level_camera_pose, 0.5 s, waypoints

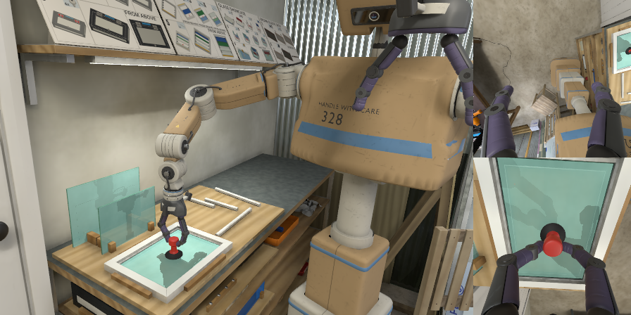R -175 527 864, -1 100 1, 86 2 -51, 24, tips 0 -19 145, 0 21 145. L 248 42 442, 0 100 0, -70 0 72, 126, tips 0 75 146, 0 -74 147. Base. Camera 607, 1 28 96, 100 -4 0
R456632466499600501586502449024t500500500i500500500 L562511360500600500430500572126t500500500i500500500 B500500500

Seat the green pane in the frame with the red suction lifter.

R458633465486599508585516450009t500529485i500459476
